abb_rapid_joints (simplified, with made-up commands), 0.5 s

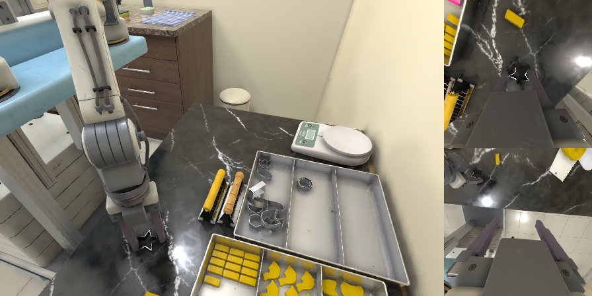R joints 45 15 121 0 44 -45, 524 -430 243, 0 0 -100, 0 -100 0, 80. L joints -51 66 74 0 34 -3, 624 -245 21, 6 -7 -100, -81 -59 0, 41. Torso joints 723. Camera 836 -427 473, -22 73 -65, 96 29 1
T_ROB_R: MoveAbsJ [45.2,14.8,121.4,0.0,43.8,-45.2], v10, fine, tool0;
T_ROB_R: g_MoveTo 80.0;
T_ROB_L: MoveAbsJ [-51.3,66.0,74.5,0.2,34.2,-3.0], v10, fine, tool0;
T_ROB_L: g_MoveTo 41.5;
Set_torso [723.4];

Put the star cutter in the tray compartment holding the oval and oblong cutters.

T_ROB_L: MoveAbsJ [-44.2,54.9,78.5,-0.1,41.5,1.3], v200, fine, tool0;
T_ROB_L: g_MoveTo 37.6;
